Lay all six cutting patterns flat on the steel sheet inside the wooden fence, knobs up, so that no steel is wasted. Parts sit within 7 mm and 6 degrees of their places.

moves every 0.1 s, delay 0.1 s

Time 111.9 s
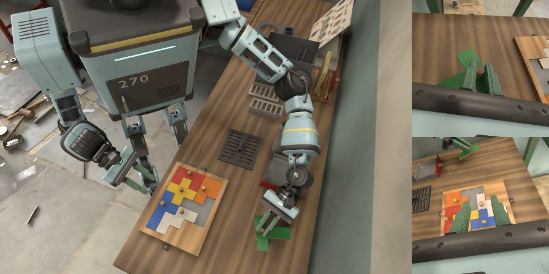C554 R459682340576558469462500408037e377695406 L544711313446558439426500567015e574650418

L500500500
hold
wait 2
B500499501
B499496502
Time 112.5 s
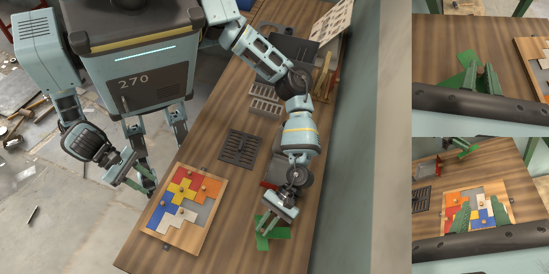C554 R459682340576558469462500408037e377695406 L544711313446558439426500567015e574650418

L500500500 B499492504
B499488506
B499483508
B498480510
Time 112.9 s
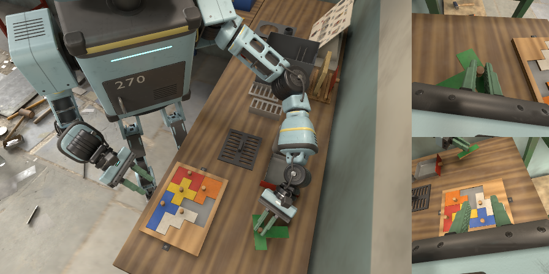C554 R456682339576558470463500407037e374695404 L542711313446558438425500566015e571650418

B498477512
B497473513
B497470515
B497468516
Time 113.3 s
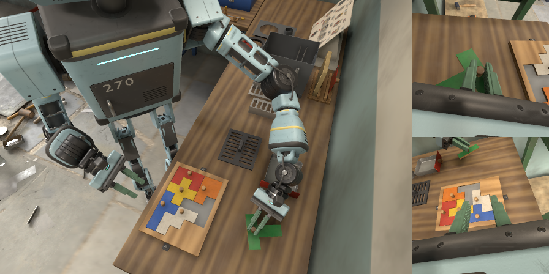C554 R450682337577558473467500406037e366695399 L536711314449558437422500563015e562650420

B497466517
B497465518
B497464519
B497463519
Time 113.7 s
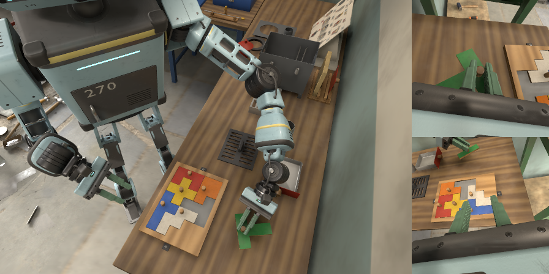C554 R440682332578558477472500404037e354695390 L528711314452558434419500559015e549650421

B497462519
B497462518
B497463518
B497465518
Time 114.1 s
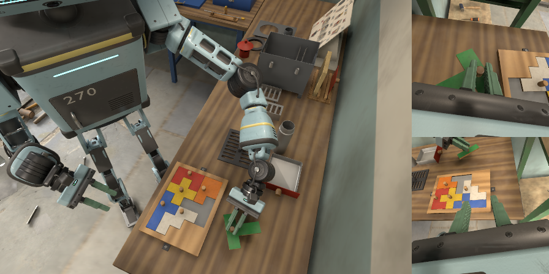C554 R431682327580558482477500403037e341695380 L519711314456558431416500554015e534650422

B497467517
B497468516
B497471515
B498474514
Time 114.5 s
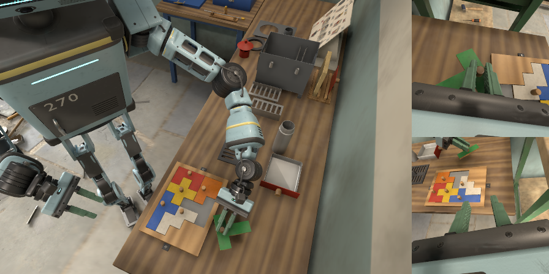C554 R422682322581558486482500402037e330695370 L512711313460558429413500549015e520650422

B498477512
B498480510
B498484508
B499488506
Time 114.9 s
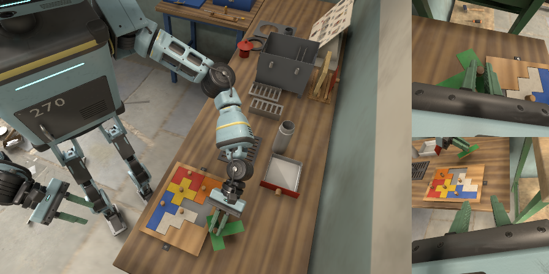C554 R417682318581558489486500401037e322695362 L507711313462558428411500546015e511650422

B499492504
hold
hold
hold
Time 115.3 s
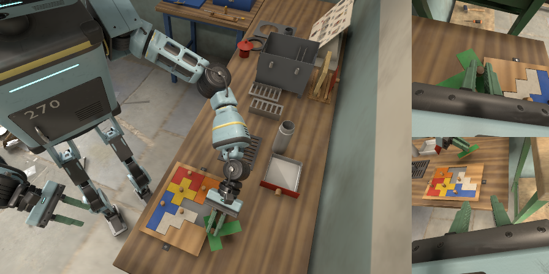C554 R415682317581557489487500401037e320695360 L505711312463558427411500545015e507650422

hold
hold
L500500500500497500500
L500500501500494500500
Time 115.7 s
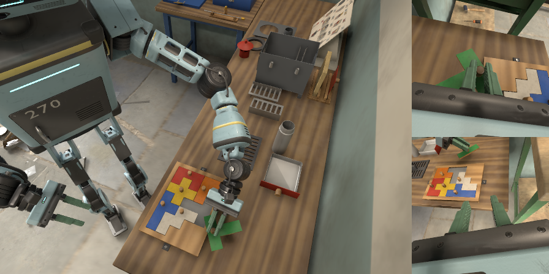C554 R416682317581558489487500401037e320695360 L505711313463558427411500545015e507650422

L501500502500489500500
L501500503500486500500
L500499502500487500500
L501499502500489500500
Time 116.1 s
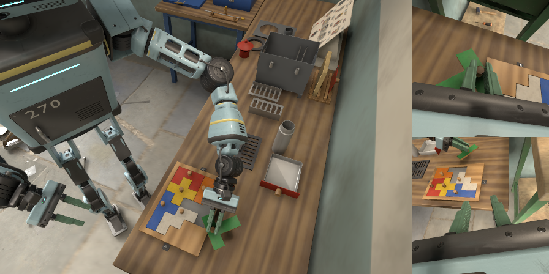C554 R416682317581558489487500401037e320695360 L505711314476558422404500529015e509647425

L500500501500490500500
L499500501500491500500
L498499501500492500500
L500500502500492500500
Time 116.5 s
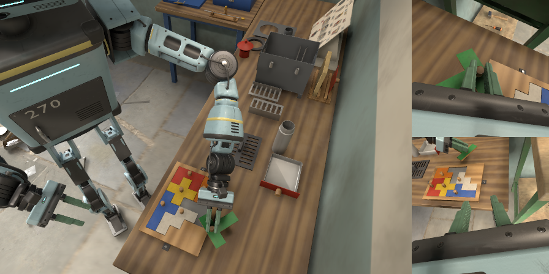C554 R416682317581558489487500401037e320695360 L505711314488558419401500515015e513637422

L502501503500492500500
L503501503500492500500
L502501503500491500500
L501500504500487499500e496484482
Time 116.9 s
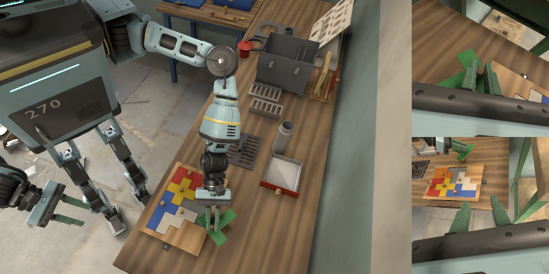C554 R416682317581558489487500401037e320695360 L506711315498557418400500502015e513624413

L501500505501483499500e496489485
L502501505501481500500e496497490
L502502506500480500500e497505495
L501502507500481500500e498510499
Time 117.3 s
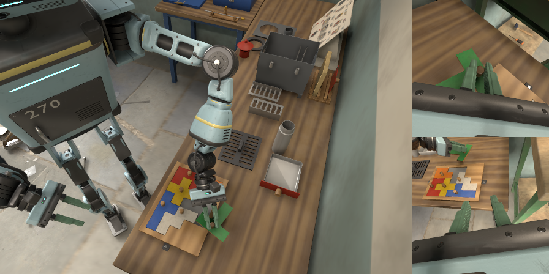C554 R416682317581557489487500401037e320695360 L506711317519557420403500477015e512620407

L500502507501481500500e499515502
L501500506500481500500e498514499
L500501507500481500500
L500499507500481500500
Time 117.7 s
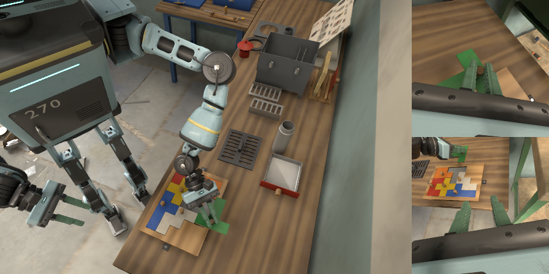C554 R416682317581558489487500401037e320695360 L507712320541558430413500450015e511625407

L500499507500481500500
L500501507500481499500
L500501507500481499500
L499501507500482500500
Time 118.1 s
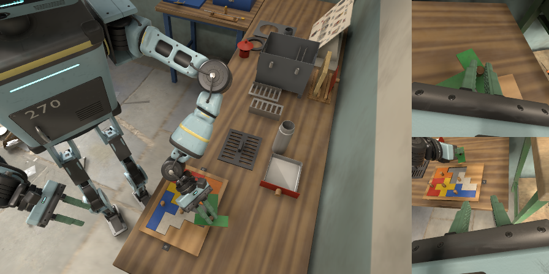C554 R416682317581558489487500401037e320695360 L507712323560558444431501427015e508629402

L499500507500482500500
L500500508500481500500
L499500508500481500500
L499500508500481499500
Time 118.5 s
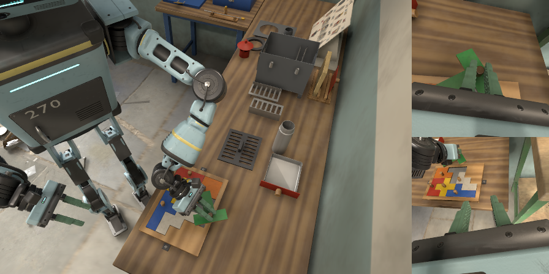C554 R416682317581558489487500401037e320695360 L506712327573558463454500411015e504633397

L498500508500481499500e488508487
L498501508500481500500e488507487
L498500508500482500500
L497500509500482500500
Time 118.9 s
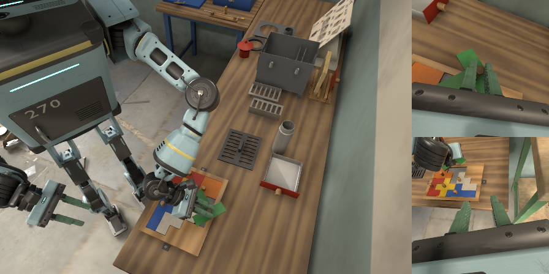C554 R416682317581558489487500401037e320695360 L506712330580558486482501402015e499637391

L497500509500481499500
L497501509500481499500
L497501509500481500500
L497500508500482500500
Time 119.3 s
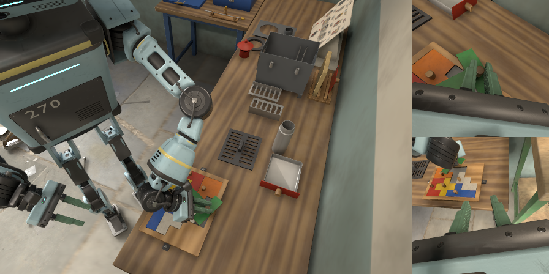C554 R416682317581558489487500401037e320695360 L504713334581558509510501401015e494642388

L496500508500482500500
L495501508500483500500
L496504507500485500500
L497512505500489499500
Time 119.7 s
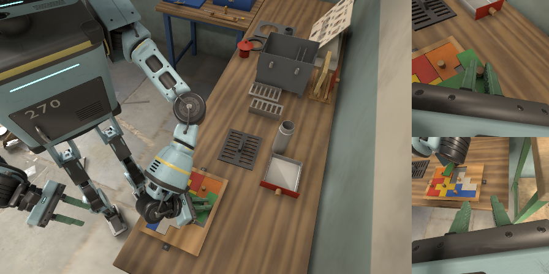C554 R416682317581558489487500401037e320695360 L503713338576558530536501407015e489646385

L499517503500493499500
L499515501
L500509500
L500505500
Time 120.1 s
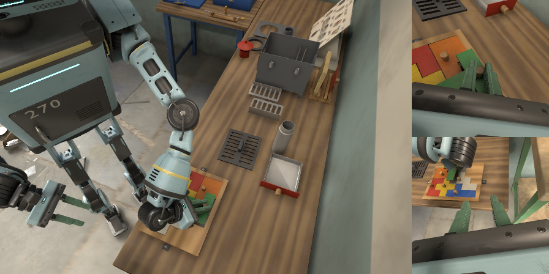C554 R416682317581558489487500401037e320695360 L502719339573557537545501411015e484650383

L501502500
hold
hold
L500500500
hold
hold
L501500500
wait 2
